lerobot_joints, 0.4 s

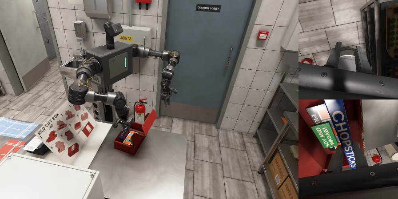R joints 99 51 -111 106 -66 13 41, 480 -309 995, -7 24 -97, -97 -26 1, 23. L joints 88 28 -105 106 -70 -17 -12, 526 180 941, 21 -3 -98, 2 -100 4, 30. Torso joints 819. Base. Camera 1173 -1037 1930, -47 68 -57, 81 59 4
{"right_j1.pos": 98.6, "right_j2.pos": 50.7, "right_j3.pos": -110.8, "right_j4.pos": 106.5, "right_j5.pos": -65.6, "right_j6.pos": 12.8, "right_j7.pos": 41.2, "right_grip.pos": 21, "left_j1.pos": 88.3, "left_j2.pos": 27.5, "left_j3.pos": -105.4, "left_j4.pos": 106.2, "left_j5.pos": -70.3, "left_j6.pos": -17.2, "left_j7.pos": -11.7, "left_grip.pos": 27, "t1.pos": 819.3, "forward.pos": 0.0, "left.pos": 0.0, "turn_left.pos": 0.0}

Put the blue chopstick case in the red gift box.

{"right_j1.pos": 97.9, "right_j2.pos": 49.9, "right_j3.pos": -110.4, "right_j4.pos": 105.6, "right_j5.pos": -64.9, "right_j6.pos": 12.3, "right_j7.pos": 41.8, "right_grip.pos": 19, "left_j1.pos": 88.2, "left_j2.pos": 27.6, "left_j3.pos": -105.4, "left_j4.pos": 106.1, "left_j5.pos": -70.2, "left_j6.pos": -17.1, "left_j7.pos": -11.9, "left_grip.pos": 27, "t1.pos": 819.3, "forward.pos": 0.0, "left.pos": 0.0, "turn_left.pos": 0.0}
